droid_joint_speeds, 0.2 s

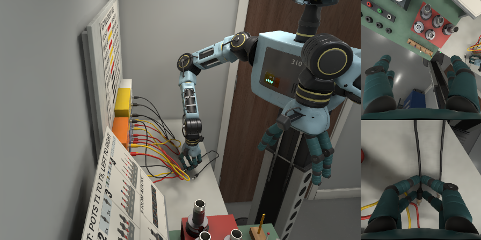R joints 37 60 -93 107 45 -56 -44, 285 -261 834, -3 -1 -100, -27 96 0, 0, tips 19 -8 130, 19 7 129, -19 9 129, -19 -15 130. L joints 91 53 -65 97 -86 116 -46, 472 270 1305, 0 0 -100, 0 -100 0, 112, tips 19 66 131, 19 -66 131, -19 -66 131, -19 66 131. Torso joints 888. Base. Camera 952 484 1646, -54 -68 -49, -80 60 5

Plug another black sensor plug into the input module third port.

[0.12, 0.59, 0.12, 0.86, 0.05, -0.31, 0.21, 1.00, 0.000, -0.008, 0.004, 0.000, 0.009, 0.008, 0.000, 0.007, 0.008, 0.000, -0.009, 0.007, 0.00, 0.01, 0.00, 0.01, 0.00, 0.00, 0.01, 0.00, 0.000, 0.000, 0.000, 0.000, 0.000, 0.000, 0.000, 0.000, 0.000, 0.000, 0.000, 0.000, 0.000, 0.000, 0.000, 0.00]
